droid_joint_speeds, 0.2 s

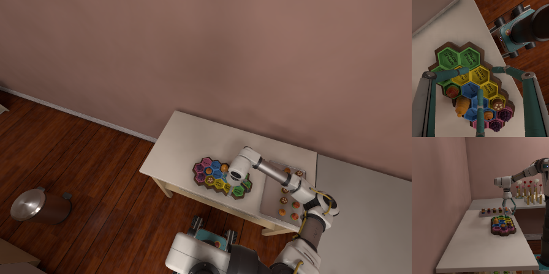R joints 66 30 -75 115 -110 100 141, 373 -12 81, 0 1 -100, -50 87 0, 62, tips 0 -37 200, 32 18 200, -33 19 199. Torso joints 377. Base. Camera 62 19 1087, 48 18 -86, 35 -94 0

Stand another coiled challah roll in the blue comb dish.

[-0.09, 0.70, 0.09, 0.32, 0.06, -0.15, -0.35, 0.65, 0.000, 0.000, 0.000, 0.000, 0.000, 0.000, 0.000, 0.000, 0.000, 0.000, 0.000, 0.000, 0.00]
